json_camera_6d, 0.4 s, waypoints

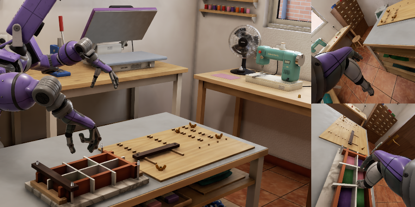R -231 140 1398, -4 96 27, 92 -7 38, 39, tips 15 20 124, 24 74 125, 6 74 125, -10 40 66. L -259 -88 2248, -5 96 27, -100 -3 -8, 96, tips 15 12 123, 21 -106 124, 4 -106 125, -13 -107 122. Base. Camera 654, 4 -96 -27
{"right": {"position": [-0.231, 0.140, 1.398], "rotation": [-0.388, -0.262, 0.884, 0.921, -0.071, 0.383], "gripper": 0.039, "thumb": [0.015, 0.020, 0.124], "index": [0.024, 0.074, 0.125], "middle": [0.006, 0.074, 0.125], "ring": [-0.010, 0.040, 0.066]}, "left": {"position": [-0.259, -0.088, 2.248], "rotation": [0.074, 0.274, -0.959, -0.996, -0.025, -0.084], "gripper": 0.096, "thumb": [0.015, 0.012, 0.123], "index": [0.021, -0.106, 0.124], "middle": [0.004, -0.106, 0.125], "ring": [-0.013, -0.107, 0.122]}, "base": [0.000, 0.000, 0.000]}

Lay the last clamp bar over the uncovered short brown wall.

{"right": {"position": [-0.137, 0.141, 1.513], "rotation": [0.081, -0.262, 0.962, 0.996, 0.055, -0.069], "gripper": 0.039, "thumb": [0.015, 0.019, 0.124], "index": [0.024, 0.073, 0.125], "middle": [0.006, 0.073, 0.125], "ring": [-0.010, 0.040, 0.066]}, "left": {"position": [-0.259, -0.088, 2.248], "rotation": [0.074, 0.273, -0.959, -0.996, -0.025, -0.084], "gripper": 0.096, "thumb": [0.015, 0.012, 0.123], "index": [0.021, -0.106, 0.124], "middle": [0.004, -0.106, 0.125], "ring": [-0.013, -0.107, 0.122]}, "base": [0.000, 0.000, 0.000]}
